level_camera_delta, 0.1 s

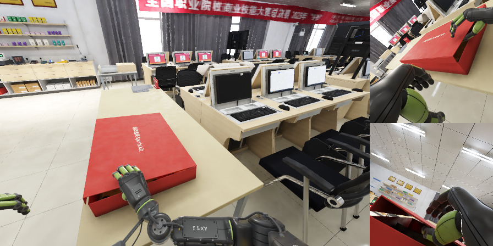R -235 429 340, -69 39 62, -22 -92 33, 25, tips 15 27 124, 21 66 125, 4 67 125, -13 67 121, -27 69 109. L -437 397 176, 6 97 25, -27 26 -93, 59, tips 15 -10 125, 21 -84 126, 4 -84 125, -12 -85 121, -27 -87 109. Base. Head -9 30. Camera 549, 0 50 87, 100 0 0

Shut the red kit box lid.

R500501498500500500498t500502499i500501500m500500500r500500500l500500500 L500500500500500500501t500500500i500500500m500500500r500499500l500499500 B500500500 E500501
